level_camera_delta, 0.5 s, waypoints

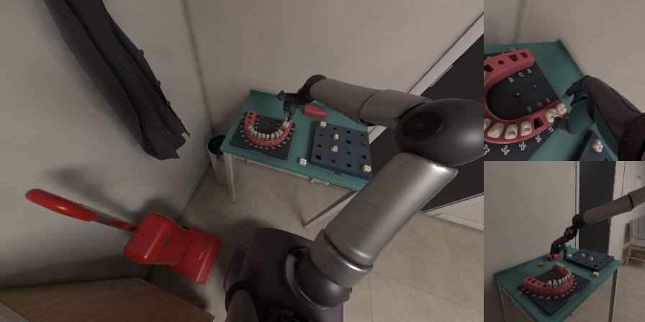R 211 510 599, 1 100 0, -14 0 99, 26, tips 15 19 124, 15 76 126, 6 43 74, -10 40 66, -21 39 60. Base. Camera 1416, 0 83 56, 100 0 0

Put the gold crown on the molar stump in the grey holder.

R510499502500490501500t500500500i500500500m500500500r500500500l501500499 B500500500
